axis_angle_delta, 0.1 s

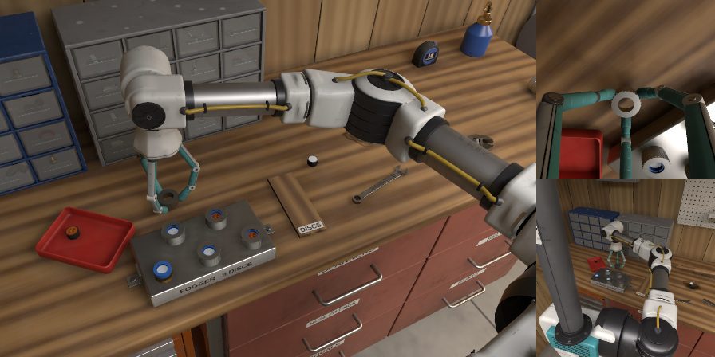R 664 113 28, 0 0 -100, -97 -25 0, 35, tips 0 -23 198, 21 12 199, -21 12 199. Camera 64 313 725, 56 -42 -72, -57 -82 4

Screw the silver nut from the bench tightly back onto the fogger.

position: -0.4 0.1 1.8; rotation: 0.01 0.01 1.00 5.0; gripper: 2.0; thumb: 0.0 1.6 -0.5; index: -2.1 -1.2 -0.8; middle: 2.2 -1.3 -0.8
